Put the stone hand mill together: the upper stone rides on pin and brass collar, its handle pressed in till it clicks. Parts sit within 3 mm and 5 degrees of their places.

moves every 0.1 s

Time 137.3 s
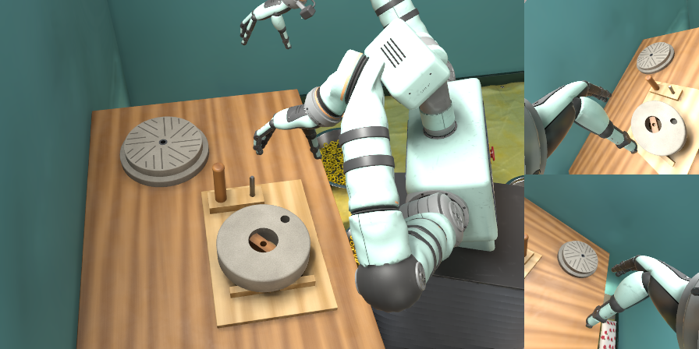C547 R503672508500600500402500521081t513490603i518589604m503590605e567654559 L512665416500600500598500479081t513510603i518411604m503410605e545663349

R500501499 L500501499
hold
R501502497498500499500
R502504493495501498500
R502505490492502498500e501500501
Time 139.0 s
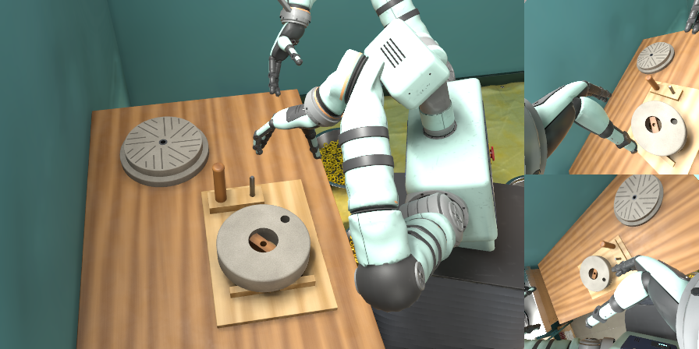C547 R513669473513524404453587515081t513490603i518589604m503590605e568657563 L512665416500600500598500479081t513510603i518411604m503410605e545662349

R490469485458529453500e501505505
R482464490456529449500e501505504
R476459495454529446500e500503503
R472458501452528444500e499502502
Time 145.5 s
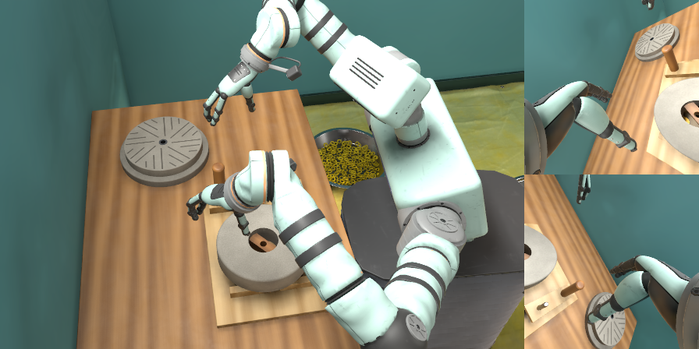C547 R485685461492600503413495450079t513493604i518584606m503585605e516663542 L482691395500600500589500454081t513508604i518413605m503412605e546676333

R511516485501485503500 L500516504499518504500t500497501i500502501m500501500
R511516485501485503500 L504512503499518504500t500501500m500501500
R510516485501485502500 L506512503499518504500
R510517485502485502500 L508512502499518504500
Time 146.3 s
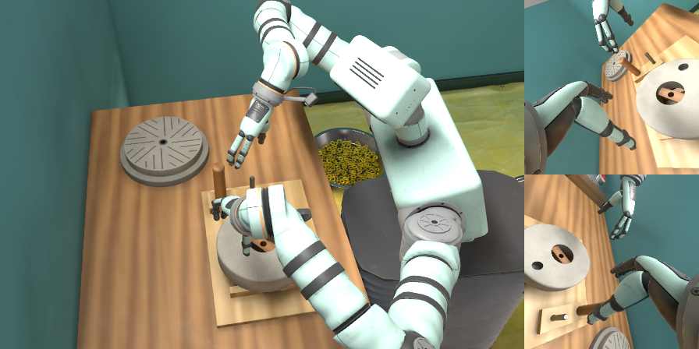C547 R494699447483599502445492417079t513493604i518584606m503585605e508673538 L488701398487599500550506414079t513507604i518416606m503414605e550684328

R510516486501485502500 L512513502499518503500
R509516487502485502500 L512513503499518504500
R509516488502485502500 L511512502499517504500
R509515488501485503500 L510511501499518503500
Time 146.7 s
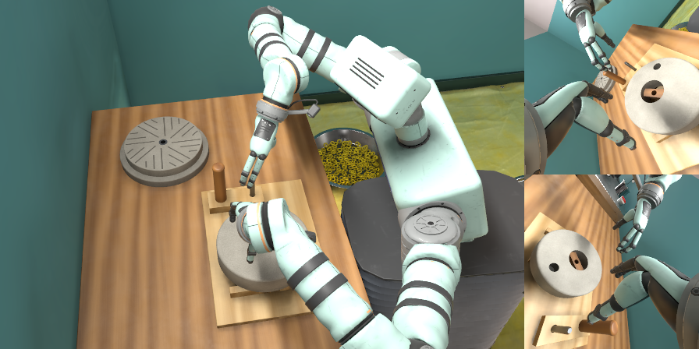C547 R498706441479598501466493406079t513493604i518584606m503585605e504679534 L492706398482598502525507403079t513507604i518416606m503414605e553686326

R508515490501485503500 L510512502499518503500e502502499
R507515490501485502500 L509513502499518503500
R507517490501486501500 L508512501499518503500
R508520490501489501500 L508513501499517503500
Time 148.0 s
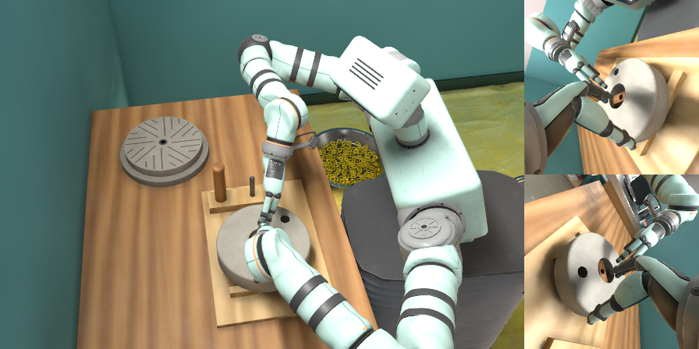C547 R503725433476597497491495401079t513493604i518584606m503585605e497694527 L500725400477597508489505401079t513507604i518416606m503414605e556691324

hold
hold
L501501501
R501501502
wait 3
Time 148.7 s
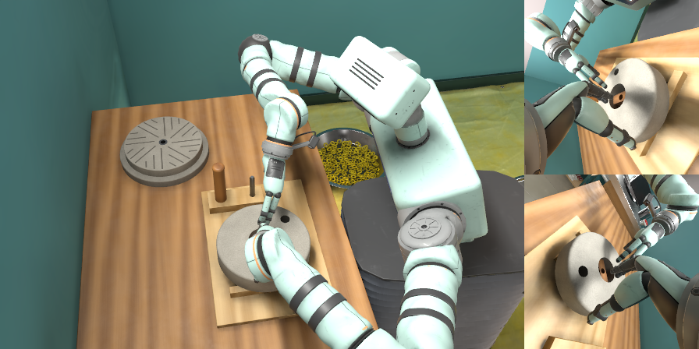C547 R503725433476597497491495401079t513493604i518584606m503585605e497694528 L500725400477597508489505401079t513507604i518416606m503414605e556691324

R500508500t500501500i500502499 L501508500t500499500i500498499
R500515499500499501500t500506501i500499500m500498500 L500514500t500494501i500501500m500502500
R500518499t500501500i500501500m500499500 L500517500t500499500i500499500m500501500
R500517500t500502501 L501517501t500497501
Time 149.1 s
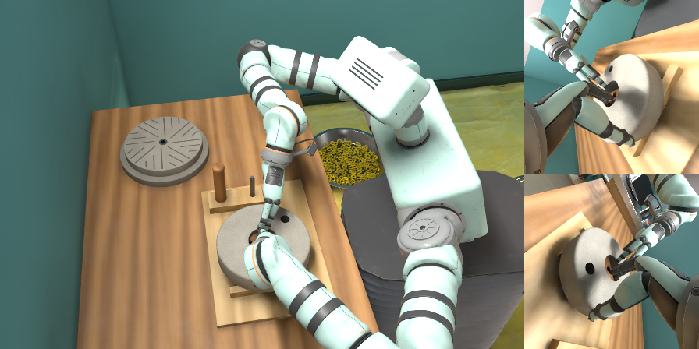C547 R503730433475597497492495400073t513497605i518582607m504584605e497698528 L499730400477597508489505401074t513503605i518418607m503415605e556693323

R501516501t500497500i500503499 L501515501t500503500i500497499
R501513501 L501512500
R501508500 L501507500
hold
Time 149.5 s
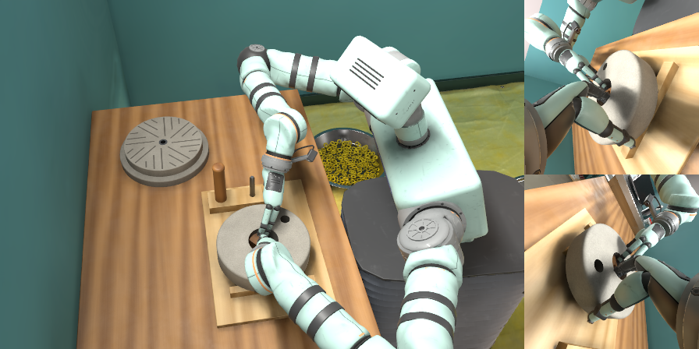C547 R503735432475597497492495401077t513494605i517584606m503584605e496702528 L500734400477597508489506401077t513506605i517417606m503415605e556694323

Ri501501499 Li501498499
R501502501500500500500t500502500i501503499m500497500 Lt500498500i501496499m500502500
Rt500504500m500495500 Lt500496500m500505500
Rt500504500 Lt500496500
R500502501t500504499m500495500 Lt500496500m500505500
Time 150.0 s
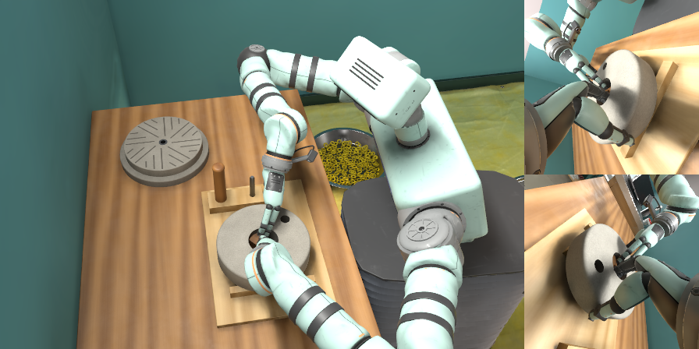C547 R503735432475597496491494401074t513498605i518585606m503583605e496702528 L500734399477597508489506401073t513502605i517414605m504419605e556694323

Rt500504499m501494500 Lt500496500m500505500
Rt500504500m500495500 Lt500496500m500505500
Rt500506500m500499500 Lt500497500m500499500
Rt500513501i500494502m500495501 Lt500495501i500503501m500502500
Rt501526499i499485503m500491500 Lt500482500i500512503m500507500
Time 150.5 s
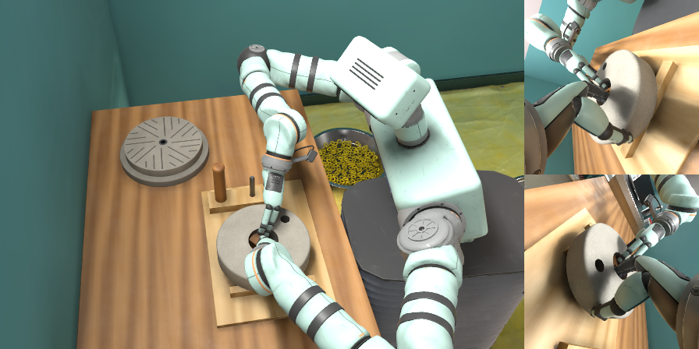C547 R503735433475597497492494401067t513502604i518584606m503580605e496702528 L500734400477597508489505401068t513499605i517415606m504420605e556694323

Rt502536495i499477503m500486499 Lt501469497i500520503m500512499
Rt502536494 Lt502465495i500522503m500513499
Rm500487499 Li500521502m500513498
Rt503537494
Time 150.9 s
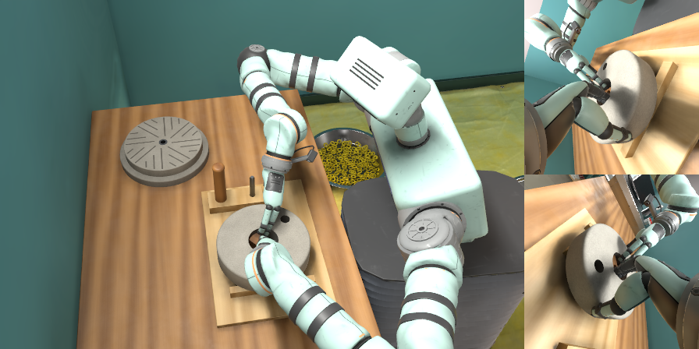C547 R503735432475597497491495401065t513502605i517582606m503578605e496702528 L500734399477597508489506401063t513497605i516420607m504422605e556694323

Lm500514498
Lt502466494i501516501
hold
R501502504 L500501499
R501501506 L500500497
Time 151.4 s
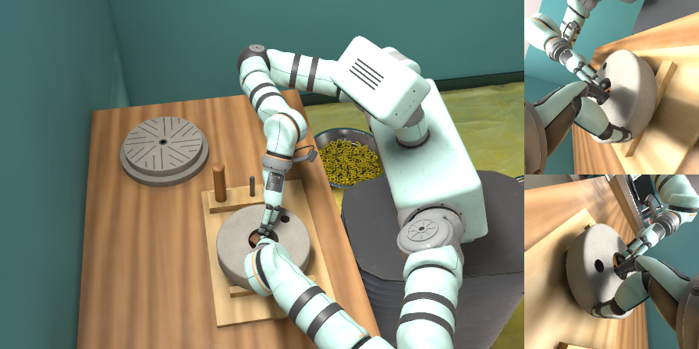C547 R503735432475597497491495401065t513503605i517582606m504578605e496702528 L500734399477597508489505401062t513496605i516421607m504421605e556694323

R501494506 L500493497
R499485504e501493503 L499485498t501469495m500517499
R492479502 L493477497t501469495i500520502m500516499
R483477498 L484475495e493494503
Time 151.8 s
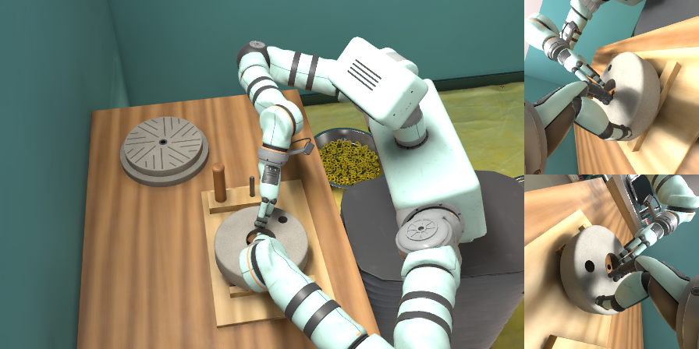C547 R501730433475597497492495400043t514518605i517574608m504574605e497700529 L498730398477597507488505401060t515492605i518419606m505420606e556693323

R469486494500499500500t502529489i500481497m500483497 L469482491501498501500t500468493i499522501m499517498
R454496491500498500500t502524489i500476489m500477496 L456495490500498500500t501478490i500519493m500515497
R450500491500498500500t497487505i501496498m500500501 L452500491500498500500t498511503i501502497m499509501
R469500495t497483509i501494500m500502502 L470500496t498512506i501512499m499501502
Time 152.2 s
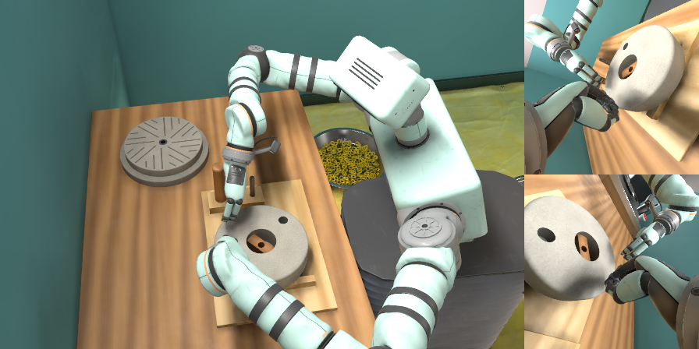C547 R481726429477597497494496400000t515541599i517552605m503556604e496701525 L479725394477597508491506401007t514464600i517446604m504443604e545696327

Rt497484508i501499501m500501502 Lt498513506i501501501m500501502
Rt499495503i501494500m500497501 Lt499503502i500504500m500504500
Rt500502501i500493500m500496501 Lt500497500i500506499m500505500
R500501500t500504501i500494500m500496501 L500501500i500505500m500505500
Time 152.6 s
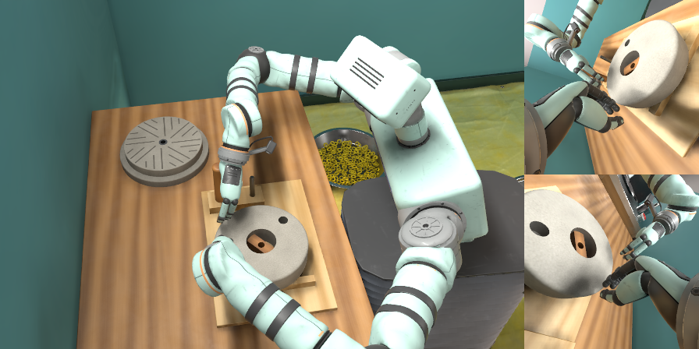C547 R481726429476597497494495400007t513531604i518546606m504556606e496701525 L479725394477597507491505401010t513471604i518451606m503445605e543696328

Rt500504500i500494499m500495500 Lt500497500i500505500m500504500
Rt500505500m500494500 Lt500497501i500506500m500505500
Rm500494500 Lm500505500
Rt500503499i500501500m500494499 Lt500498500i500503500m500503500
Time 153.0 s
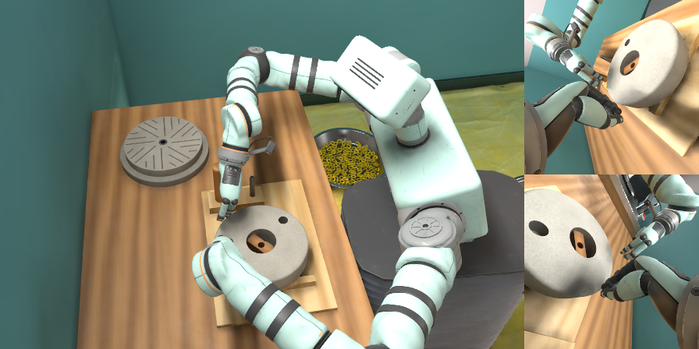C547 R481726429476597497494495400000t512533605i518541605m504550606e496701525 L479725394476597507491505401003t513468605i518456606m503450605e543696328

R504498500t500495499i500509500m500501499 L504497500t500508500i500490500m500495500
R508493500t500489499i500514501m500509499 L510492500t500514500i500483500m500489500
R515492501500500499500t500483500i501519500m500513500 L517492502500500499500t500518500i500479500m500484500
R522495502500499498500t500481500i500521500m500514501 L523496504500499498500t500519499i500479499m500483500
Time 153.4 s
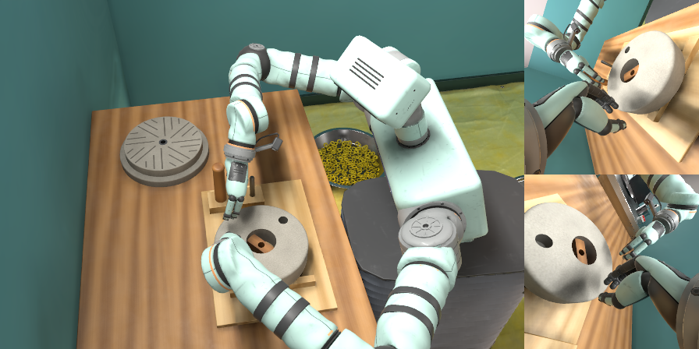C547 R484723429476597497494495400016t512525605i518553606m504555605e496699525 L482723394477597507491505401024t513479605i518443606m503442605e546694327

R525499503500498497500t500480500i500521500m500516501 L526500506500498497500t500519499i500480499m500481500
R526503504500498497500t500481500i499520500m500518501 L527503507500498496500t500520500i500480500m500481500
R526504504500498497500t500481500i500519500m500520500 L527504507500499496500t500516500i500484500m500485500
R526504504500498496500m500516499 L527504507500499497500
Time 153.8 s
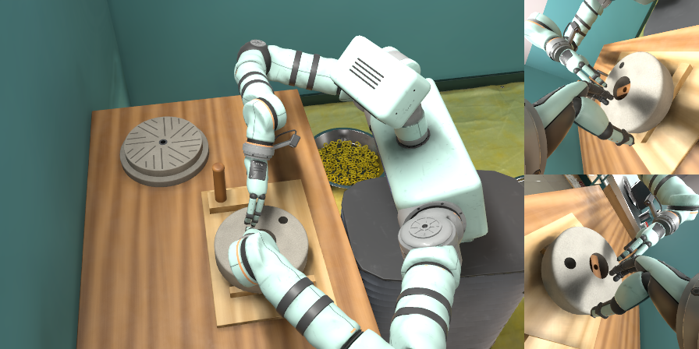C547 R497724431481598496497495400069t512498605i518582606m503578606e497698527 L495723397482598506495505400074t513504605i518417606m503418606e553692325

R523504503500499496500i500506499 L524503506500499497500
R517503503 L519503505500499497500
R510502502500499499500 L511502504m500499500
L504501502
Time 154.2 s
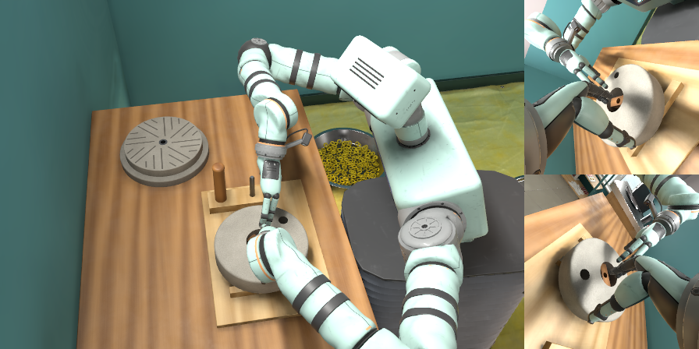C547 R503725432484599495498495400076t512494605i518581607m503585605e497697528 L502724399484599506496505400078t513506604i518415605m503416605e557691323

hold
L501501500
hold
B503498502
B508495505
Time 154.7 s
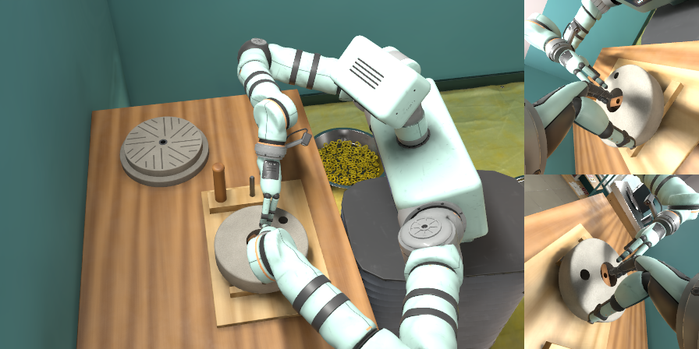C547 R503725432484599495498495400076t512494605i518581607m503585605e496697528 L502724399484599506496505400078t513506604i518415605m503415605e557691324

B510494506
hold
hold
R504499501
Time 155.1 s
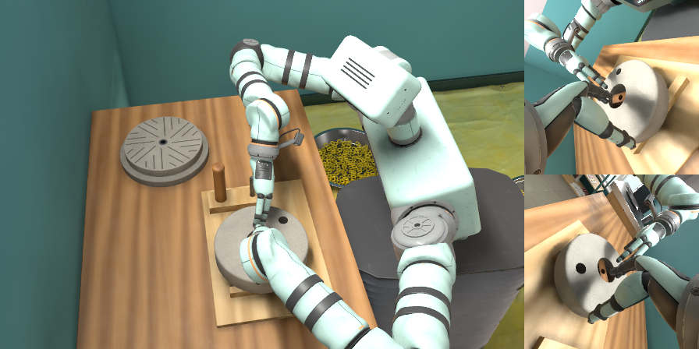C547 R500725432484599495500495400076t512494605i518581607m503585605e493697528 L500725399485599506497505400078t513506604i518415605m503415605e556691324

hold
hold
hold
hold
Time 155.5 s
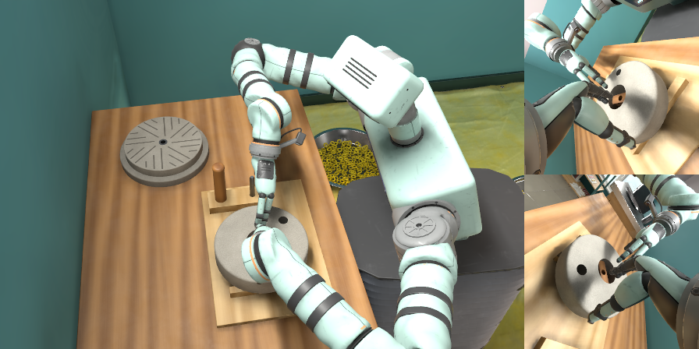C547 R500725432484599495499495400076t512494605i518581607m503585605e493697528 L500724399484599506497506400078t513506604i518415605m503415605e556691324

hold
hold
hold
R500508501 L500508502
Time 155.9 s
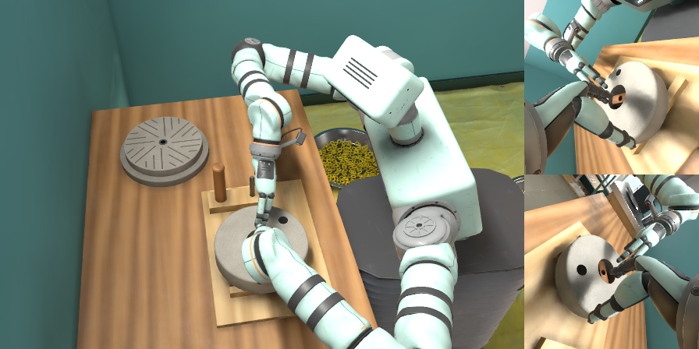C547 R500725432484599495499495400076t512494605i518582607m503585605e493697528 L500725399484599506497506400078t513506604i518415605m503415605e556691324

R501514501 L500515503
R501517501 L500518502
R500517501 L500517501
R501515501 L500515501
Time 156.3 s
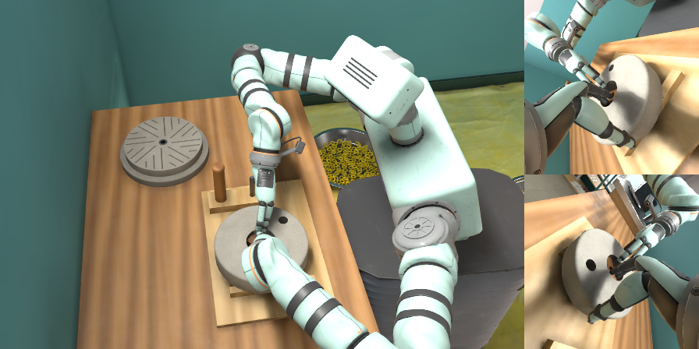C547 R500732432484599495499495400076t512494605i518582606m503585605e493702528 L500732399484599506497506400078t513506604i518415605m503415605e555693324

R501512501 L500513502
R501507501 L500508502
L501503501
Ri500502499
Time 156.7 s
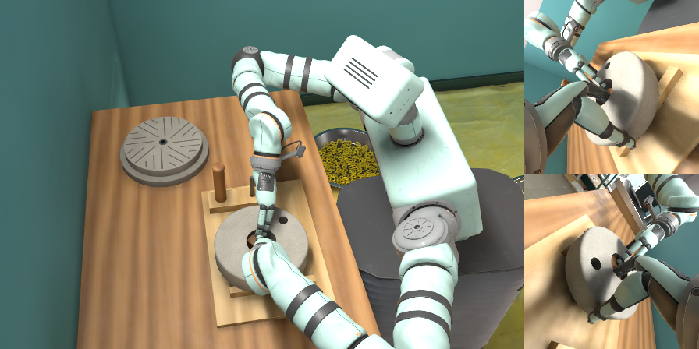C547 R501734432484599495499495400077t512494605i517584606m503585605e492704529 L500734399484599506497506400078t513506604i517415605m503415605e555694324

R500502501t501502500i501504499m500497500 Lt500497500i500503500m500502500
Rt501504500m500494500 Lt500495500i500505500m500504500
Lt500495500i500506500m500505500
Rt500503499m500494500 Lt500496500i500507501m500505500
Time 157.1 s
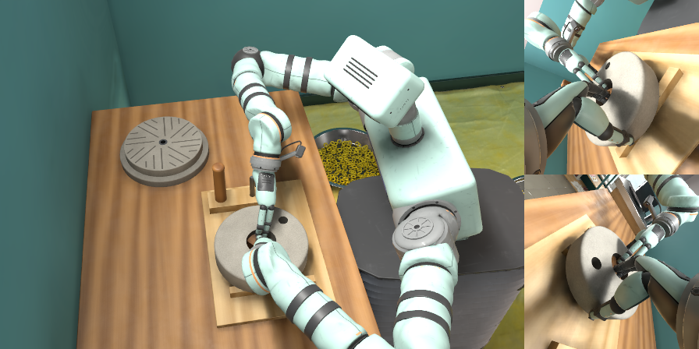C547 R501734432484599495499495400073t513498605i518587605m503580605e492704529 L500734400484599506497506400072t513502604i517416604m503419605e555694324

Rt500503500m500494501 Lt500501500i501508501m500505500
R500501501t500504500m500499501 Lm500505500
Rt500505500 Lm500505500
Rt500506501i499496501m500498500 Li500508501m500500499
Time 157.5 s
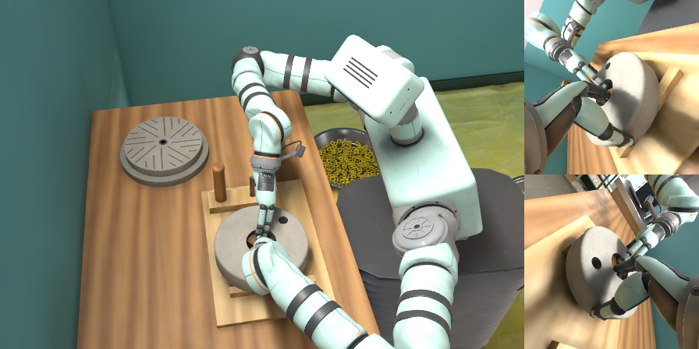C547 R501734432484599495500495400070t513501604i518587605m503580606e492704529 L500734400484599506497506400070t513503604i517417605m503424606e555694324

R500501501500500499500t500518500i499488503m500492499 Li500508501m500499500
Rt501531497i499479503m500487499
Rt502535495i499479503m500485499
Ri500480502m500485499 Li500508501
Rt502535494
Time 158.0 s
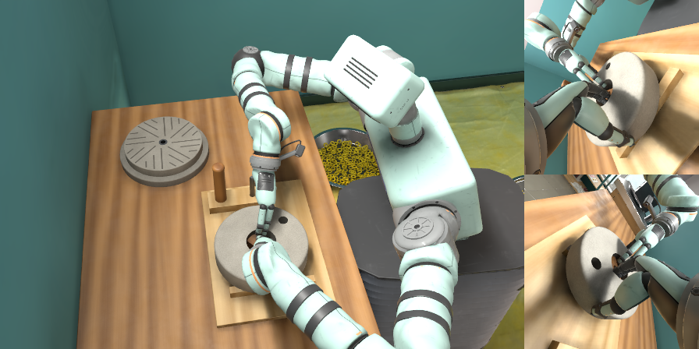C547 R501734432485599495500495400063t513503605i517580607m504578605e492704529 L500734400484599507497506400070t513503604i517419605m503422605e555694324

hold
Lt500487501i500511501m500504499
Lt501473500i500519501m500509499
Lt502462497i500527500m500512499
Lm500512499
Lt502464495i500521498m500515498
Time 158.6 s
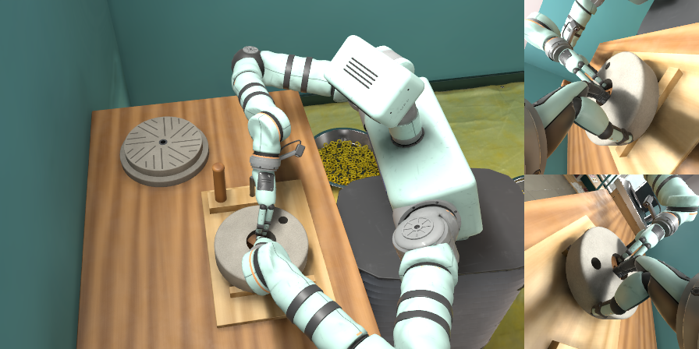C547 R501734432485599495500495400063t513503605i517580607m504578605e493704529 L500734399484599506497506400062t513499605i517426606m503424605e555694324

Li500520498
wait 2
R500502503 L500502499
R500502505 L500502496
R500501506 L500501495
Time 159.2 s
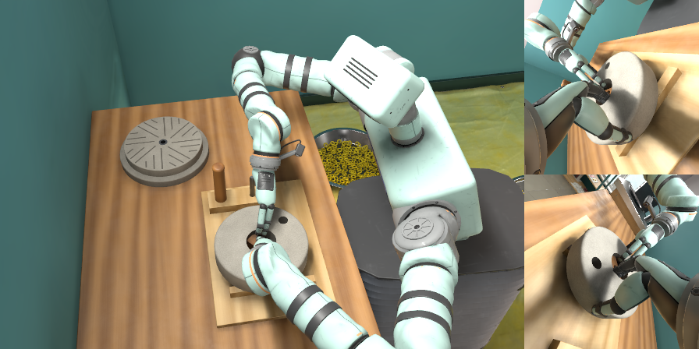C547 R501734432485599495500495400063t513505605i517582606m504580606e493704529 L500734399484599506497506400061t513497605i517424605m503422605e556693324

R500500506t502532494m500483498 L499500496t502468496i500523498m500517498
R500498505 L499498497
R500496504t501529495i500477502m499480498 L500496497t501471496i500526498m500520498
R500494504 L500494498
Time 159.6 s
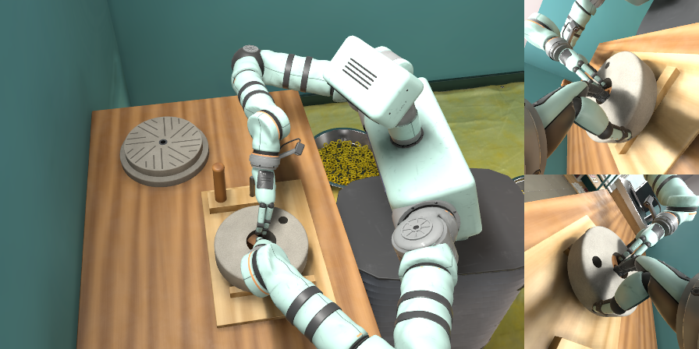C547 R500734433485599495500495400063t513507605i517584606m504582605e493703530 L500734398485599506497506400061t513494605i517421605m504419605e556693324

R500493504t502531494m499483499 L500493498t501469495i500526499m500517499
R501492504 L501492498
R502491504 L502491498
R502491504 L502491499
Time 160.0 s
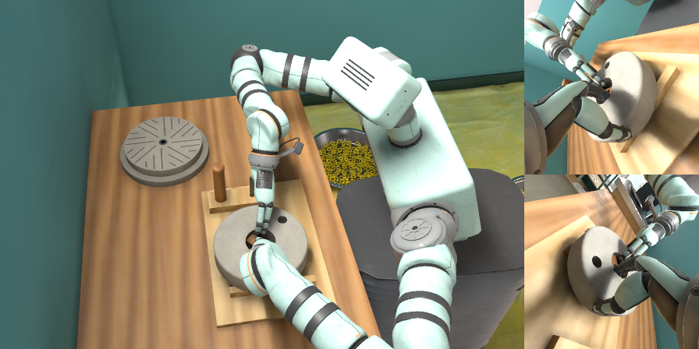C547 R500733433485599496500496400063t514508605i517584606m504583606e493702530 L499733398485599506497505400062t514494605i517420605m504418605e556693324

hold
hold
hold
hold
hold
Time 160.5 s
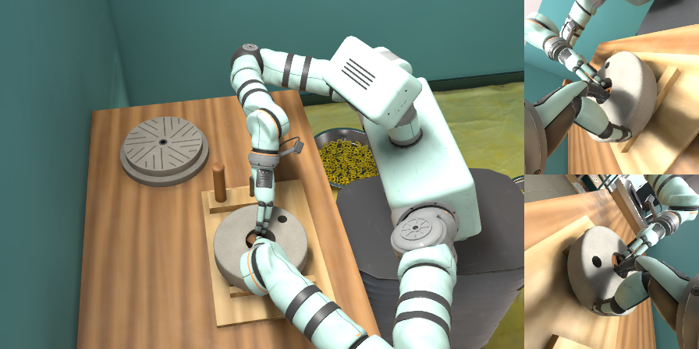C547 R500733433485599496500496400063t514508605i517584606m504583606e493702530 L499733398485599505497505400062t514494605i517420605m504418605e556693324

R502488504 L502488499
R500481504 L500481498
R493478502 L493478497
R484480499 L483480495
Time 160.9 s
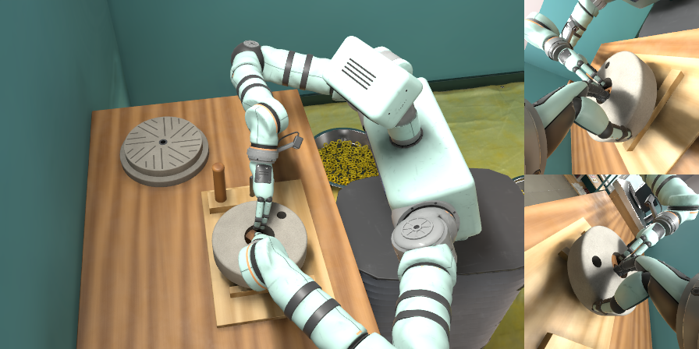C547 R499728433485599496500496400063t514508605i517584606m504583606e493699530 L498728398485599505497505400062t514493605i517420605m504418606e555692324

R470486496498500501500 L469486491500499500500
R458492493 L458491488500499501500
R451494494 L452494489e470507512
R450493497 L451493492
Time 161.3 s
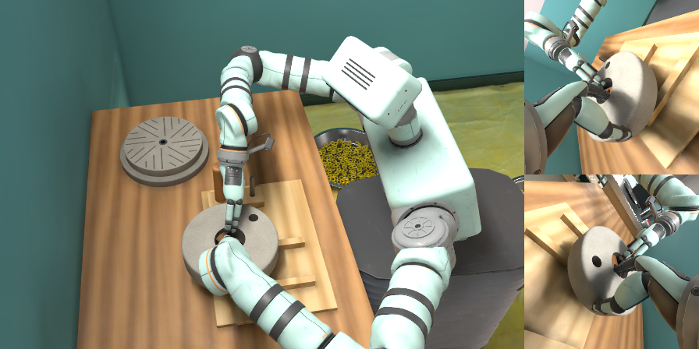C547 R481727429486599496500496400063t515508605i517584606m504583606e492701525 L481727393485599505497505400062t514494605i517420605m505418606e543696328

R451492501 L451492496
R451493505 L451492500499499502500
R451494509 L451493504
R452495511497501503500 L453494506
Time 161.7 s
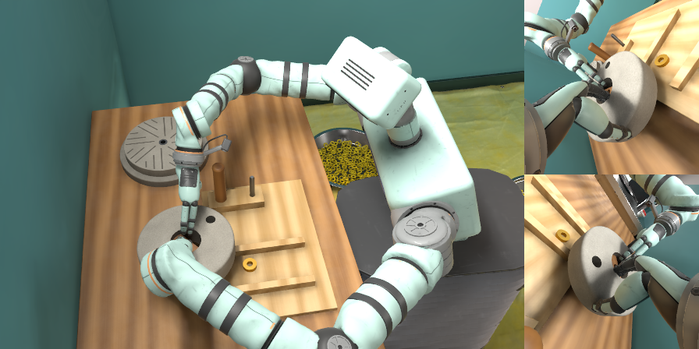C547 R462727429486599496500496400063t514508605i517584606m504583606e491704519 L461727393486599504497504400062t514494605i517421605m504418606e525700340

R456500511 L457500506
R463506510498500502500 L464506505
R474514507 L475513502
R485518505 L485517500e491507513
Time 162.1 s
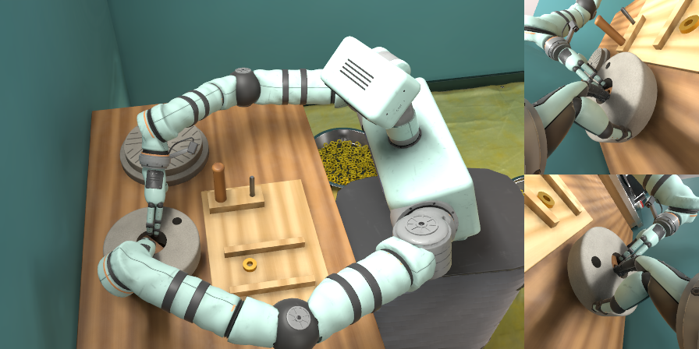C547 R442733431485599495501495400063t514508605i517584606m504583606e490709513 L441733396486599504497504400062t514494605i517421605m504418606e514703353

R493514504 L493513499
R497506504 L498506499500499502500
R500502504 L501502499
R502501504 L502501499
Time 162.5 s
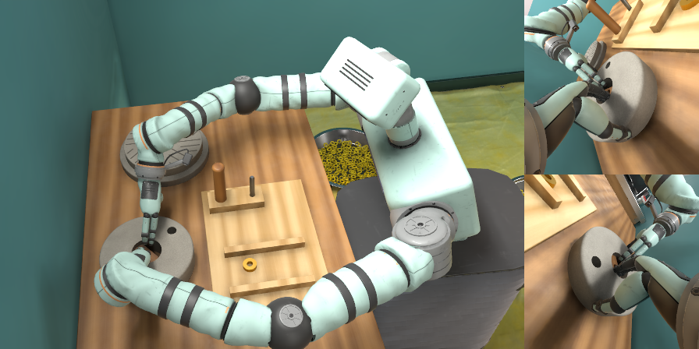C547 R439741431484599495501495400063t514508605i517584606m504583606e490713511 L438741396484599504498503400062t514494605i517421605m504418606e512706355

R502500504 L502500499
R501501504 L502499499
L502499499
R501500504
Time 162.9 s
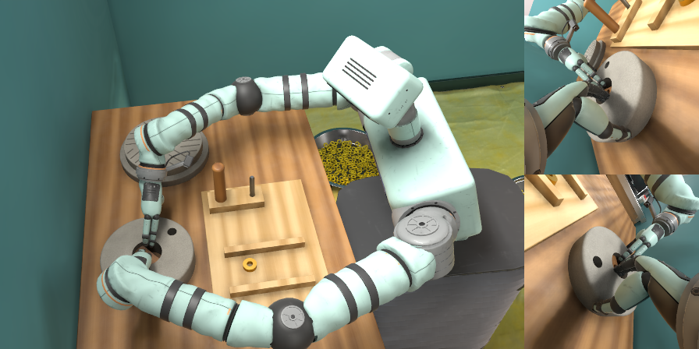C547 R439742431484599495500495400063t513508605i517584605m504583606e491714511 L439742396484599504498504400062t513494605i516421605m504419605e512708355

hold
hold
R501500501 L501498501
R501500499t502523496i500483502m500486499 L501498503t502477497i501520500m500513499
Rt501509500i500495501m500496500 L501498503t501491500i500506500m500504500
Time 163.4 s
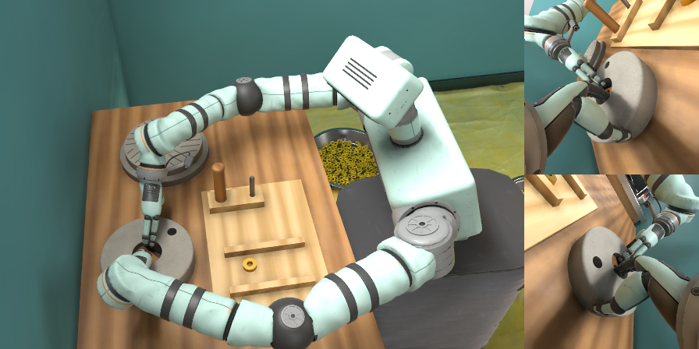C547 R439742431484599495500495400063t513507605i516583606m504582606e491714511 L439742397484599504498504400062t513496605i517423606m504420605e512708355

R501500500t500501500i500502500m500502500 Lt500499500i500498500m500498500
Rt500501500i500503499m500503500 Lt500499500i500496500m500496500
Rt500501500i500503499m500503500 Lt500499500i500496500m500496500
Rt501500500i500502499m500503500 Lt500500501i500497500m500496500
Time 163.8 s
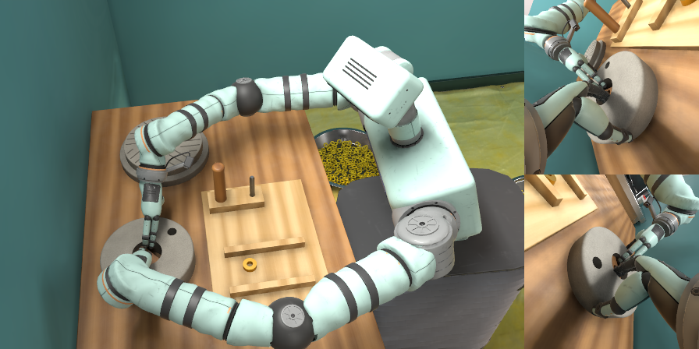C547 R439742431484598494500494400068t513504605i516586605m504584606e491714511 L439742397484599504498504400067t513498605i517419605m504417605e512708355

Rt500496499i501503499m500504500 Lt500502501i500496500m500496500
Rt500489499m500504500 Li500497500m500499500
Rt500486499i502504499 Lm500501500
Rt500491500i502504499
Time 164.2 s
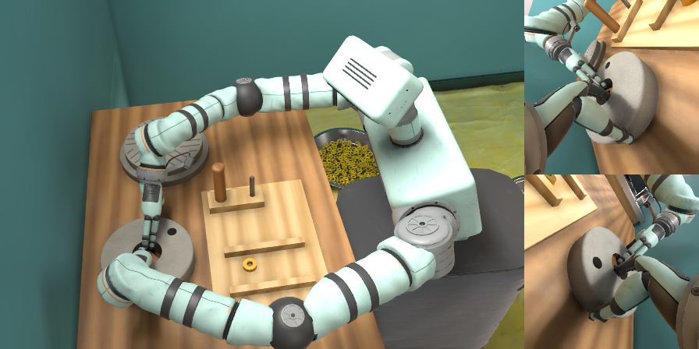C547 R439742431484598494500494400081t513495604i517587605m504589606e491714511 L439742397484599504498504400073t513501606i517415605m504415605e512708355

Rt500498501i502504499 Lt500499500
Rt500503501i501501500
Rm500499500
Ri499499500m500497499
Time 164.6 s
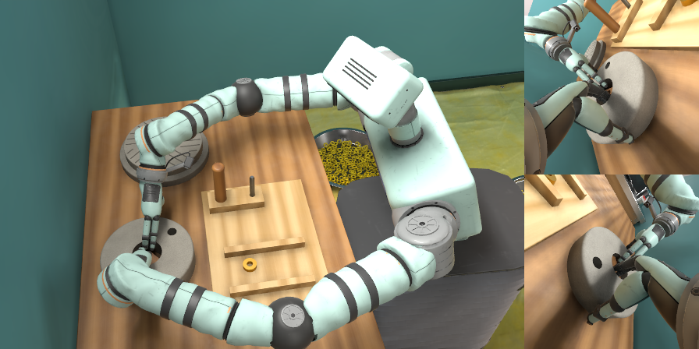C547 R439742431484598494500494400081t513493604i518590604m504589606e491714511 L439742397484599504498504400072t513500606i517415605m504416605e512708355

Rm500496499
Rm500497500
hold
hold
R500499502 L501499502
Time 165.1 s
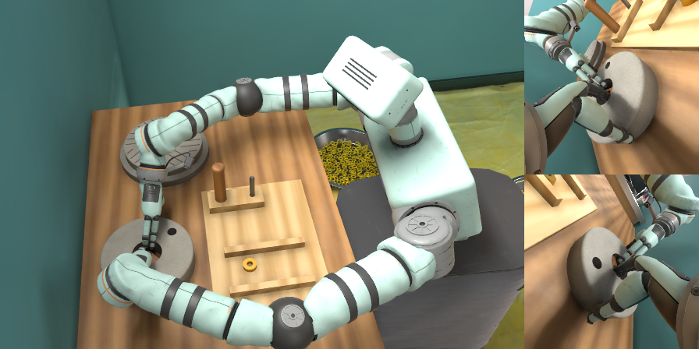C547 R439742431484598494500494400080t513494604i517587605m504585605e491714511 L439742397484599504498504400072t513500606i517415605m504416605e512708355

Ri501503499
Ri501504499
hold
Ri500501500
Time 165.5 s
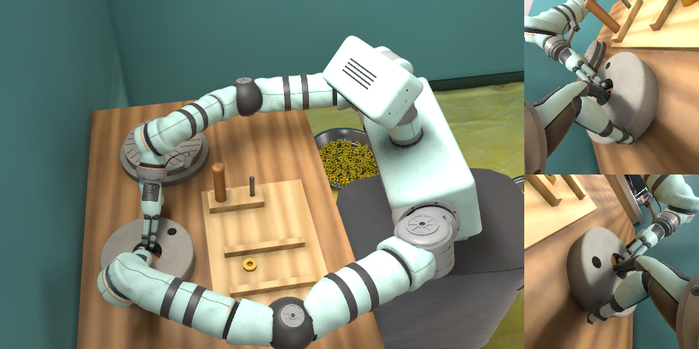C547 R439742431484598494500494400081t513494605i518590604m504585605e491714511 L439741397484599504498504400072t513500606i517415605m504416605e512707355

R502495501i500498501 L501495501
R502485502501500500500i500496501 L501486499t500499500
R502474503i500495501 L501476499
R501466502 L501468499t500503500
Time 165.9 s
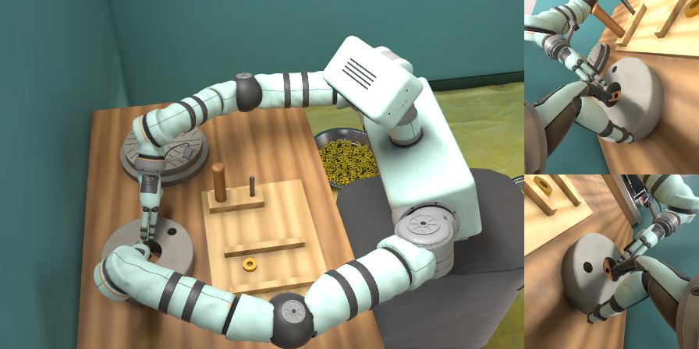C547 R440735431484598495500495400079t513494605i518586605m504585605e490710511 L439736396484599504498504400071t513500606i517415605m504416605e512705356

R501458501 L501462500501500500500t500505499i501500500e497488508
R501451501 L502455500t500505499m499500500e495486511
R505449503500501500500t500505500i500494500m500495500 L502455499500498500500t500504499i501499500m499499500e496481510
R513451507500502499500t500511500i500489500m500489500 L502462499499494499500t500503499e498482507
